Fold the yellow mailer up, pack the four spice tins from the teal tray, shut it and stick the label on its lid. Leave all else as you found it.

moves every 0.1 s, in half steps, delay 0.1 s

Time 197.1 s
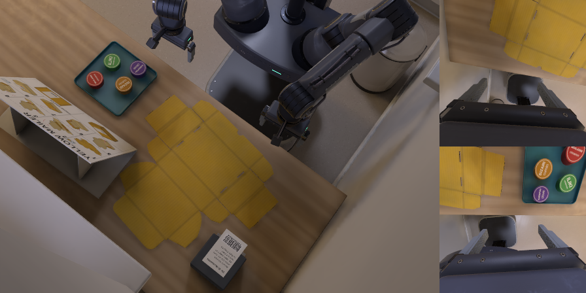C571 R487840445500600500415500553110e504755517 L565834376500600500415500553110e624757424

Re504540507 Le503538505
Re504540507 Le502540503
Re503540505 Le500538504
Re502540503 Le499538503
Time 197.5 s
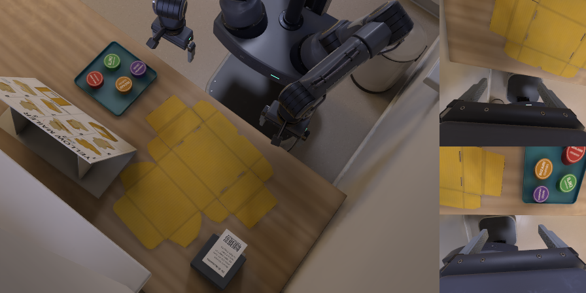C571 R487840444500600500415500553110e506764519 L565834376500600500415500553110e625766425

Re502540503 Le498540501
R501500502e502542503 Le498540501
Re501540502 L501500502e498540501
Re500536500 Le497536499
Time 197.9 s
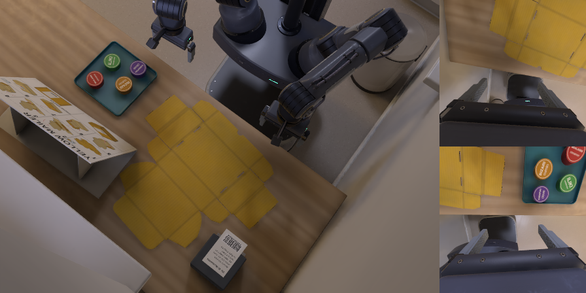C571 R487840444500600500415500553110e506773520 L565834376500600500415500553110e625774426

Re502530499 Le496530500
Re501522497 Le496524500
Re499520498 Le497520499
R501502502
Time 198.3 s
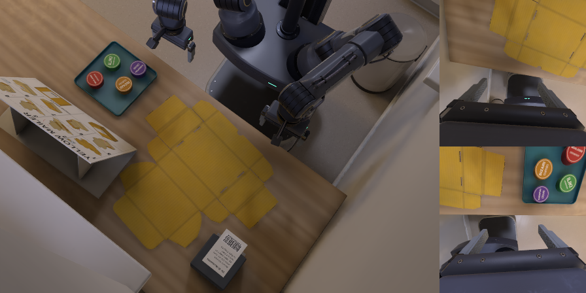C571 R487840444500600500415500553110e507780520 L565834376500600500415500553110e624781427

Re499510498 L501502502e499512498
Le499510498
hold
hold
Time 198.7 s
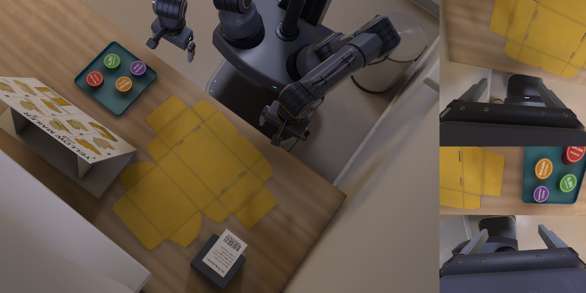C571 R487840444500600500415500553110e507783520 L565834376500600500415500553110e624784426

hold
hold
R507510454493482500460 L498510515500520500460
R514520407486466499460 L493522532500538500460
R517524389485460498460 L492528537500544500460
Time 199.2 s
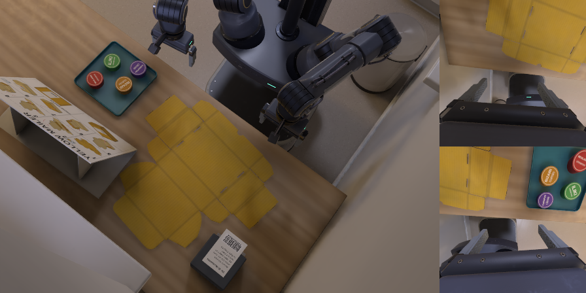C571 R488841437501600496411502545110e506783518 L564836378500600500421500562109e624784427

R519522391483458499500 L490526538500546500460
R519522388481458500460 L491526540500548500460
R517520389481458500460 L490526538500546500460
R519522388483458499460 L490526538500546500460
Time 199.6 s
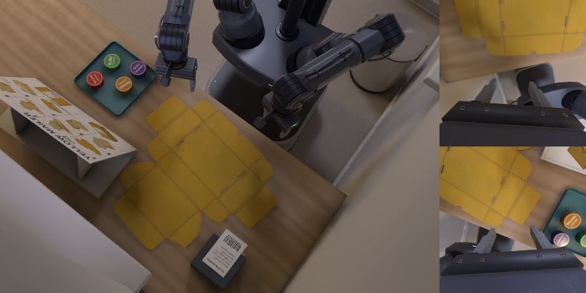C571 R491846413505599486401507516070e500785502 L562842386501600500447500585070e627783429

R519524388483458499460 L490526538500546500460
R517522389481458500500 L493526539501544502460
R517520389481458500500 L493526539501544502460
R518522391483458499500 L490526538500546500471
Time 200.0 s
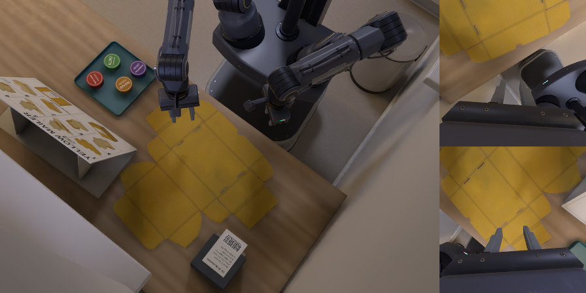C571 R495851389512596476402508483038e496792484 L560848394500600500479500598022e629783430

R520522393482460497500 L490526538500546500500
R520522390480460498500 L490526538500546500500
R518518398481462500500 L491524536500542500500
R517518415486466499500 L493520532500536500500
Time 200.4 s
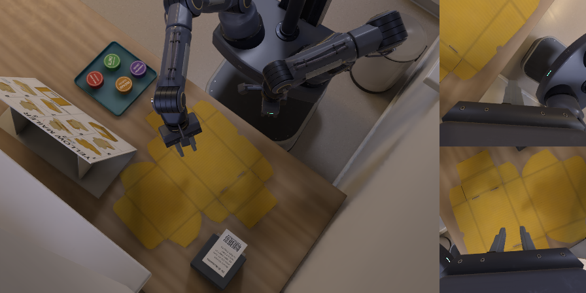C571 R499856365522593470412506453030e494805464 L558854402500600500514500599000e629783431

R510518438490476499500 L496514524500526500500
R510516447490480499500 L496512521500522500500
R510522450491482501500 L495514522500524500500
R504550460493486500500 L493518527501532502500
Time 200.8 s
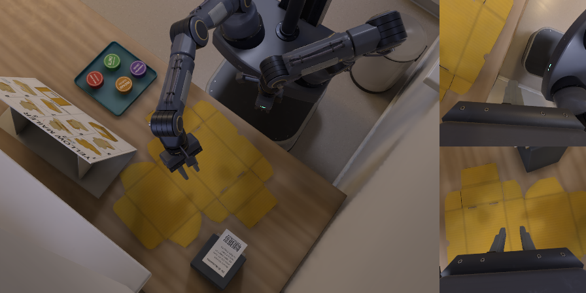C571 R501861351529590468422502437030e498820447 L556858407501600500534500594000e629783431

R500578469495490499500 L493522532501538502500
R496562486 L495514522500524500500
R500536496
R501516502498500501500
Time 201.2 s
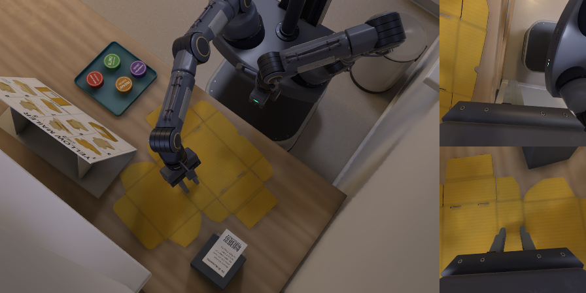C571 R502874345531589467426501432030e500831441 L555862412500600500553500585000e629783431

R499514503 L501498502500500500500
R499512503
L500500500
hold
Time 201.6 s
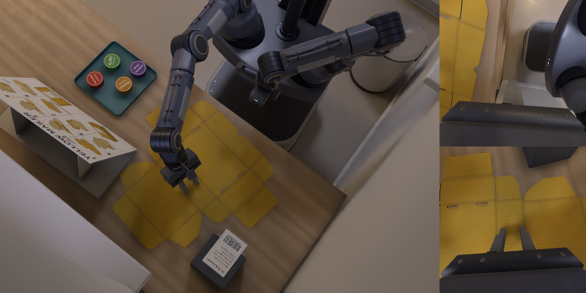C571 R502875345531589466427500432030e499830442 L555861412500600500553500585000e628783431

hold
R511510514504498502500 L501506502
R523510526505496504500 L501514502
R531510533508496505500 L501518502
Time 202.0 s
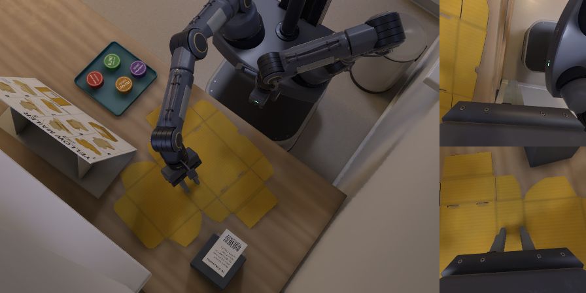C571 R503875347531589467427500432029e498829443 L555863412500600500553500585000e628783430

R532508534508496505500 L502518503
R535508535505494504500 L502516503
R532508534505490504500 L501516502
R533508532508488505500 L501516502
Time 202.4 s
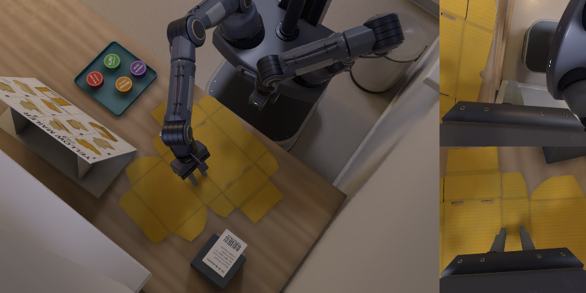C571 R509875353529591470429499429029e496821448 L555867412500600500553500585000e627783430

R534508529508488505500 L501518502
R539508526506484506500 L501516502
R540508520506480506500 L501516502
R539508511507480508500 L501518502
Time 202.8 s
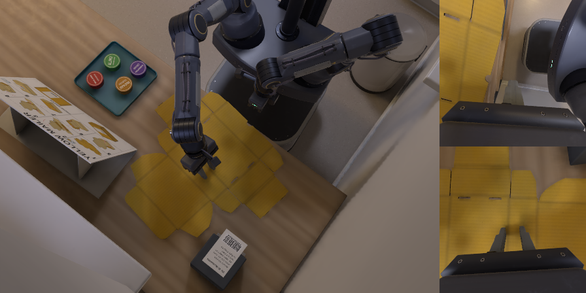C571 R516875358528593477437499422029e498817450 L555871412500600500553500585000e626783429

R536508502507480508500 L501516502
R522512498505488504500 L500508500
R510514501
R505514501 L501500502
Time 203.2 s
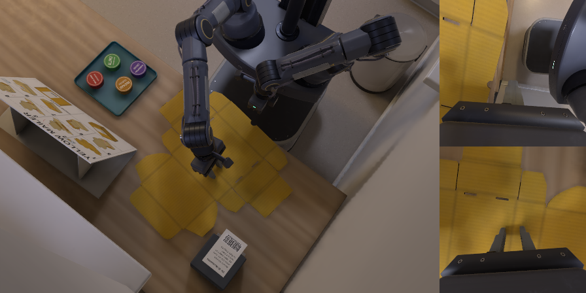C571 R521875359526595483446500416030e502818447 L555874412500600500553500585000e625783428

hold
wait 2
R505498501 L506468471497502502500
R505484501 L512440439491504505500
R503476501 L518450410487506510500
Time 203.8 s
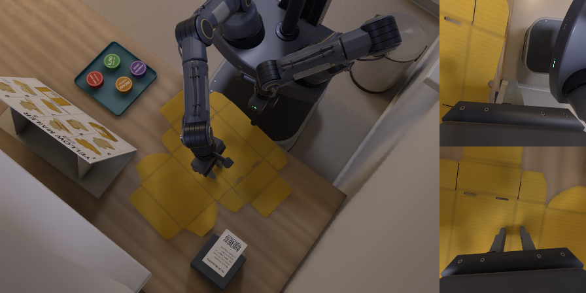C571 R521875359526595484446500416030e503818447 L556871410500600499554501584000e626783428

R499476503 L521474392486506511500
R501486502 L522488382486506511500
L523488379483506510500
L522488382483508510500
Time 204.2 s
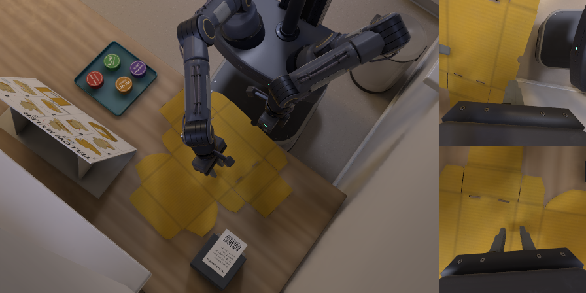C571 R521872358526595484446500416030e504818446 L559864391493599491557511582000e631784429

L519488384483508510500
L511492382485506509500
L499496382486504508500
L476504386
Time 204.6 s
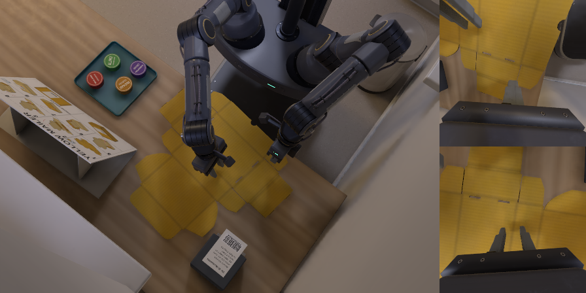C571 R521871358526595484446500416030e504818446 L564862364484597480560525576000e630786424

L457510393497500502500
L444516396498500501500
L444520403
L453544421498500501500
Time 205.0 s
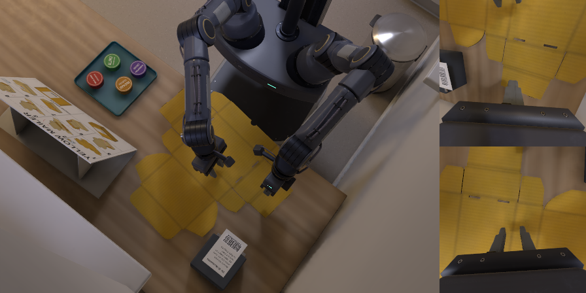C571 R521871358526595484446500416030e504818447 L556864336481595477560530574000e619794408

L464564444
L481556472
L495530496
L504512511
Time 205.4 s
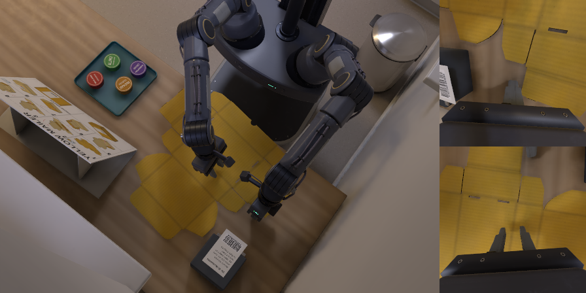C571 R521871358526595484446500416030e504818447 L549875323481595477560530574000e610805397

L508502516
L511500526
L513500534
L514500538
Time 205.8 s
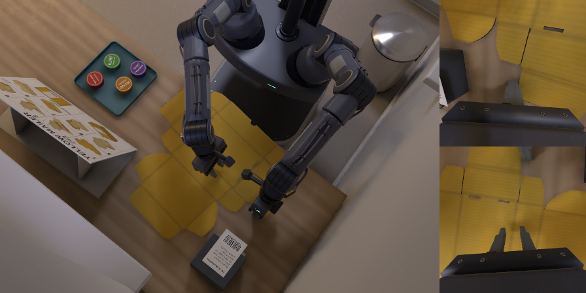C571 R521871358526595484446500416030e504818447 L551876325481595476560531574000e612803398

L515500537
L520500537
L524500532
L526500528
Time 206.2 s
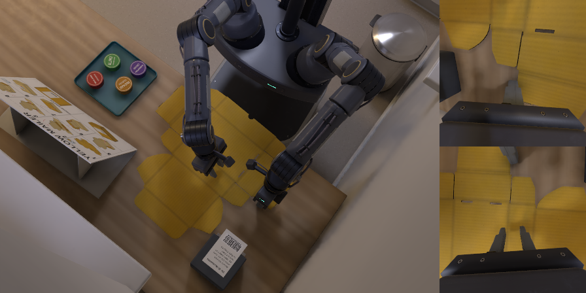C571 R521871358526595484446500416030e504818447 L555876333480595476560531574000e617798403

L530500526
L533500524
L530500519
L517500513
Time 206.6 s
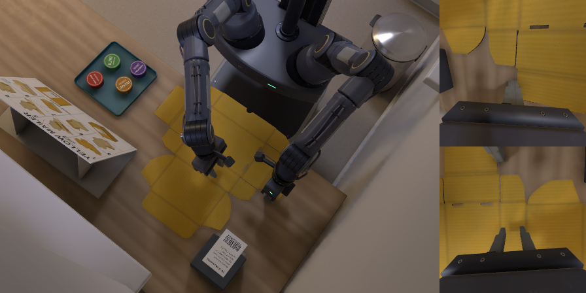C571 R521871358526595484446500416030e504818447 L561876339480595476560531574000e622794408

L507500508
hold
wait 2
R499498503
R499496505
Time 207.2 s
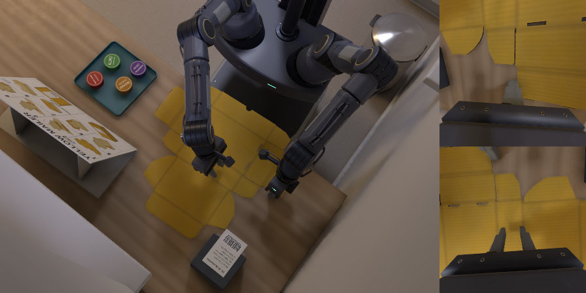C571 R521871358526595484446500416030e504818446 L563876340480595476560531574000e624793409

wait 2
R501500502
hold
L501496502
L499476498
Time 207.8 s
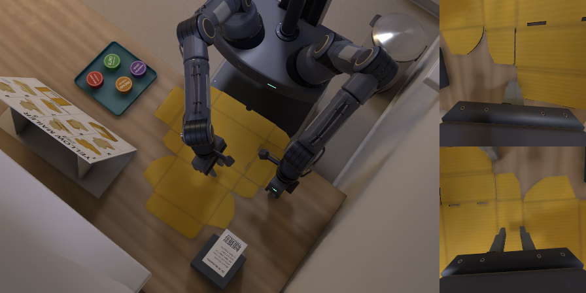C571 R521871359526595484446500416030e503817447 L563876340481595476560531574000e624793409

L495452503
R500504507500502500500 L489446544502500499500
R499512510500504500500 L485456591505498497500
R499516510498504501500 L486474616508496493500
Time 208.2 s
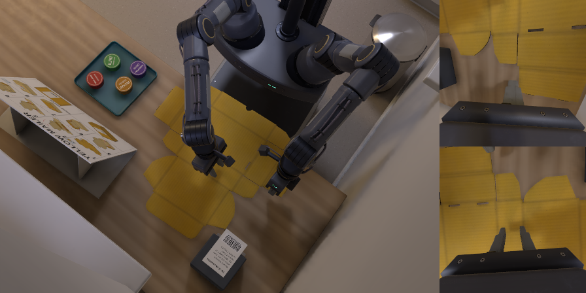C571 R521872359526595484446500416030e503817447 L562869343481595477560530574000e625791413

R500518504 L490490620511496491500
R499518503 L492498626514496489500
R498516501 L491498625514496489500
R499512503 L491498625514496489500
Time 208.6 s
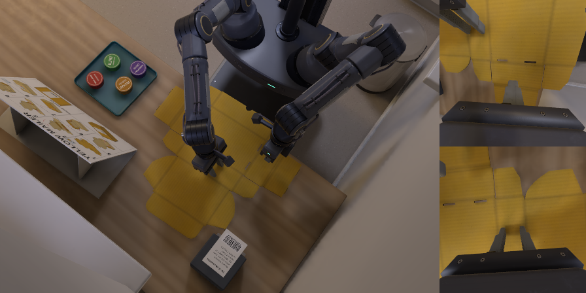C571 R521875360526595482444500417030e502816448 L560865369487598484559521578000e628785423

L491498625515494491500
L491500625515494491500
L490506620514496489500
L492532600511498491500
